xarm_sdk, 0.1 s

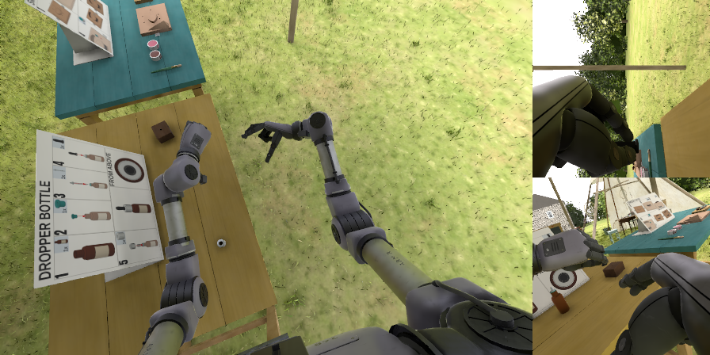R 566 -85 119, -30 79 -54, 89 43 14, 96, tips 15 -12 123, 26 105 124, 5 106 125, -11 40 67, -27 38 60. L 679 109 130, 78 29 -55, -50 82 -28, 0, tips 15 -36 125, 21 -56 126, 5 -44 70, -11 -40 63, -27 -38 57. Base. Camera 214 -16 747, 35 -10 -93, -28 -96 0
right.set_servo_cartesian([565.6, -84.8, 118.9, 165.2, -56.2, 128.1])
right.set_gripper_position(850)
right.move_thumb(15.0, -12.3, 123.0)
right.move_index(25.9, 105.5, 124.4)
right.move_middle(5.0, 106.4, 125.3)
right.move_ring(-11.3, 40.2, 66.6)
right.move_little(-27.1, 37.7, 59.5)
left.set_servo_cartesian([678.8, 109.4, 130.0, -153.2, 52.0, -126.9])
left.set_gripper_position(0)
left.move_thumb(14.9, -35.9, 124.8)
left.move_index(21.2, -56.1, 125.7)
left.move_middle(5.0, -43.5, 70.3)
left.move_ring(-11.4, -40.2, 62.9)
left.move_little(-27.3, -38.4, 56.6)
base.move(0.0, 0.0, 0.0)

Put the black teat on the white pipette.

right.set_servo_cartesian([565.4, -85.4, 119.0, 165.1, -56.2, 128.1])
right.move_thumb(15.0, -12.0, 123.1)
right.move_index(25.9, 105.4, 124.4)
right.move_middle(5.0, 106.3, 125.3)
right.move_ring(-11.3, 40.2, 66.5)
right.move_little(-27.0, 37.6, 59.9)
left.set_servo_cartesian([678.6, 109.0, 129.8, -153.2, 52.1, -126.8])
left.move_thumb(16.4, -38.8, 123.3)
left.move_index(20.3, -53.2, 124.7)
left.move_middle(5.0, -43.5, 71.0)
left.move_ring(-11.3, -40.2, 62.8)
left.move_little(-27.0, -38.5, 56.5)
base.move(1.6, 0.6, 6.1)
